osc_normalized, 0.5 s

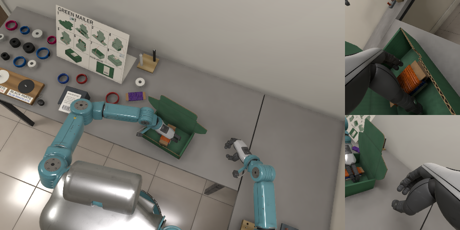R 505 -302 224, -7 33 -94, 86 49 11, 23, tips 16 28 123, 21 65 124, 4 68 125. L 490 -14 35, 15 -1 -99, -6 100 -2, 96, tips 15 9 124, 22 -102 125, 4 -103 126. Base. Camera 109 -167 1381, 34 13 -93, 48 -88 5

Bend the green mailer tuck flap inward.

[0.081, 0.595, 0.283, 0.348, 0.009, -0.316, 0.39, -0.007, -0.085, 0.027, 0.006, 0.061, 0.015, 0.000, 0.025, 0.010, -0.039, 0.001, -0.131, 0.003, -0.075, 0.000, -1.00, 0.000, 0.000, 0.000, 0.000, -0.015, -0.006, 0.000, 0.000, 0.000, 0.000, 0.000, 0.000]
